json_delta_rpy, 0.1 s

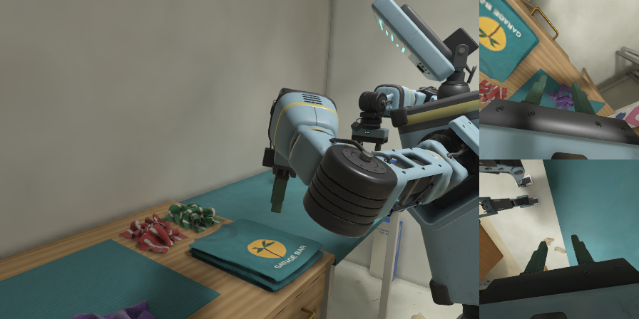R 346 -226 1073, -1 -1 -100, 100 0 -1, 47. L 316 396 1102, 10 12 -99, -58 82 4, 49. Base. Camera -95 1037 1381, 61 -76 -24, -78 -63 2

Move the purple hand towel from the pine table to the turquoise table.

{"base": {"forward": -0.4, "left": 17.1, "turn_left": 0.0}}
